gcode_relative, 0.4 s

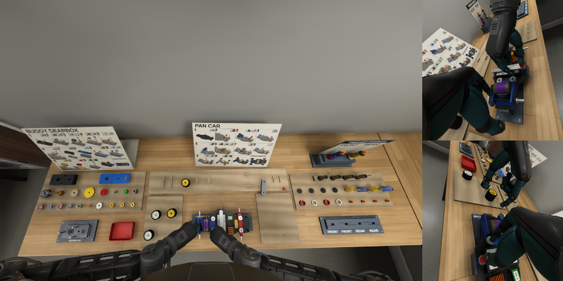R 57 -34 77, -2 -2 -100, 56 83 -2, 13, tips 14 27 124, 15 67 125, 6 43 74, -10 40 66. L 80 92 110, 0 0 -100, -58 82 0, 37, tips 15 -11 124, 15 -83 125, 6 -44 74, -10 -40 66. Base. Head 0 69. Camera 216 0 887, 36 0 -93, 0 -100 0

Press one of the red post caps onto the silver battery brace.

T1 G91 G1 X-4.7 Y-7.3 Z15.9 A-0.2 B-0.3 C0.0 S11.7
T1 M100 (thumb) 0.5 0.3 1.1
